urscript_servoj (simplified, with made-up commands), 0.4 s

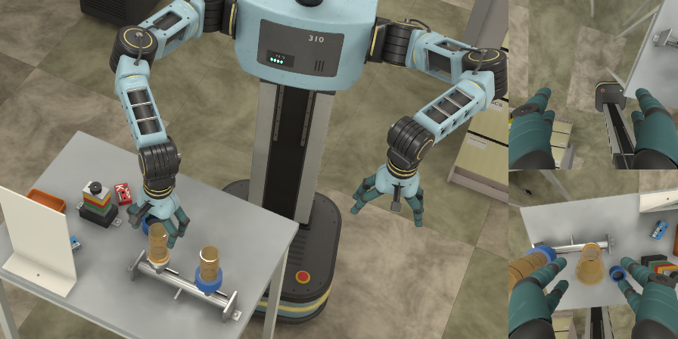R joints 105 28 -106 61 -76 88 -40, 606 -213 209, 3 -2 -100, -34 -94 0, 73, tips 18 -44 131, 19 45 131, -19 45 131, -19 -46 131. L joints 127 42 -114 80 -64 97 -56, 522 254 324, 0 0 -100, 0 -100 0, 112, tips 19 66 131, 19 -66 131, -19 -66 131, -19 66 131. Torso joints 748. Base. Camera 1599 89 1720, -62 -7 -78, -19 98 7
right: servoj([1.8285, 0.4916, -1.8462, 1.0575, -1.3324, 1.5276, -0.6906])
right: rq_move(87)
right: set_thumb([0.018, -0.044, 0.131])
right: set_index([0.019, 0.045, 0.131])
right: set_middle([-0.019, 0.045, 0.131])
right: set_ring([-0.019, -0.046, 0.131])
left: servoj([2.2153, 0.7292, -1.9833, 1.3880, -1.1194, 1.6956, -0.9808])
left: rq_move(0)
left: set_thumb([0.019, 0.066, 0.131])
left: set_index([0.019, -0.066, 0.131])
left: set_middle([-0.019, -0.066, 0.131])
left: set_ring([-0.019, 0.066, 0.131])
set_torso([0.748])
set_base([0.000, 0.000, 0.0000])

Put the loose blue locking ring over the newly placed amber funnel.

right: servoj([1.9890, 0.8829, -1.9065, 1.7993, -1.6143, 1.3864, -0.3600])
right: rq_move(163)
right: set_thumb([0.018, -0.034, 0.130])
right: set_index([0.019, 0.030, 0.130])
right: set_middle([-0.019, 0.030, 0.130])
right: set_ring([-0.019, -0.030, 0.130])
left: servoj([2.2140, 0.7294, -1.9839, 1.3886, -1.1204, 1.6937, -0.9809])
set_base([0.000, 0.000, 0.0004])
